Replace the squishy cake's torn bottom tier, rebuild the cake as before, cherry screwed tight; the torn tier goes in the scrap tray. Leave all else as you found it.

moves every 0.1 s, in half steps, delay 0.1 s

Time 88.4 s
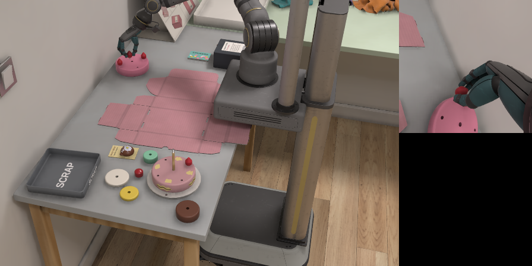C538 R436751691500600499404500472016t513524605i518552606m503553605e535684696

R472542616503508501500
R472548612501508502500
R478546591500506500500
R482536569
R490520538502504499500
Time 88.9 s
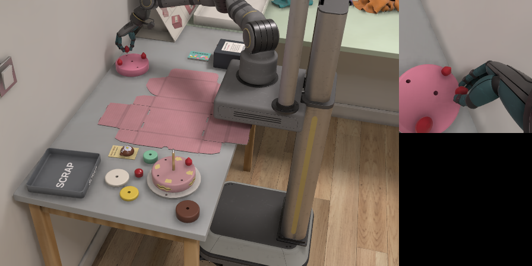C538 R430760713500600499403500477016t513524605i518552606m503553605e527699695

hold
hold
hold
hold
hold
hold
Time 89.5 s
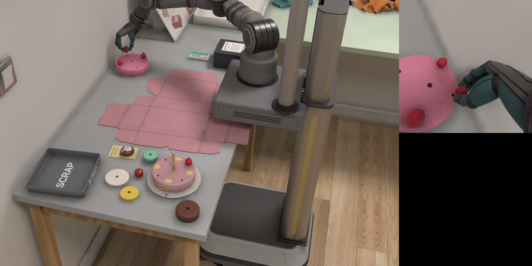C538 R430761715501600500402501478016t513524605i518552606m503553605e525700694

hold
R501500497
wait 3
R500504500
R501508502
R501512502
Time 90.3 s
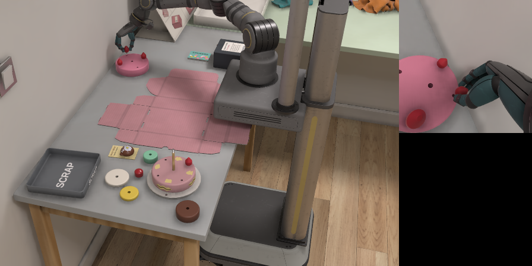C538 R430762715500600500402500478016t513524605i518552606m503553605e525700694

R500512500
R500512500
R500510500
R500506500
hold
